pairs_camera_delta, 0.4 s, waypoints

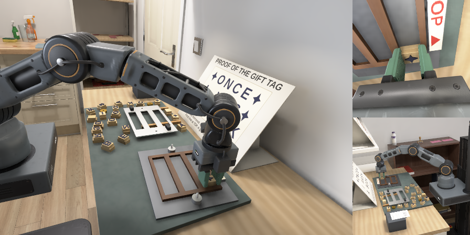R 87 156 547, -8 89 45, 95 -7 31, 27. Base. Camera 421, 8 -89 -45

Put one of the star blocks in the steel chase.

position x=+0 y=+0 z=+0 rotation rx=+0.0 ry=+0.0 rz=-0.1 grip=+15 | base forward=+0 left=+0 turn_left=+0.0
